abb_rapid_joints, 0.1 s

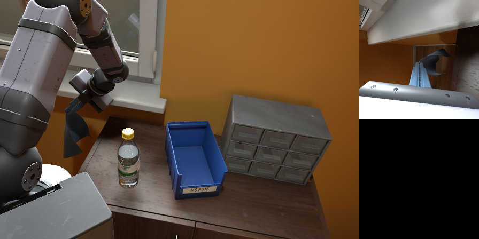R joints 52 40 107 61 49 -45, 465 -221 133, 55 37 -75, -61 -43 -67, 1. Torso joints 852. Camera -328 -14 738, 59 -52 -62, -59 -80 10
MoveAbsJ [51.7,39.9,107.1,61.1,49.3,-45.1], vmax, fine, tool0;
g_MoveTo 1.4;
Set_torso [851.8];

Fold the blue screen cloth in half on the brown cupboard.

MoveAbsJ [50.6,45.2,105.5,61.6,44.4,-47.2], vmax, fine, tool0;
g_MoveTo 0.0;
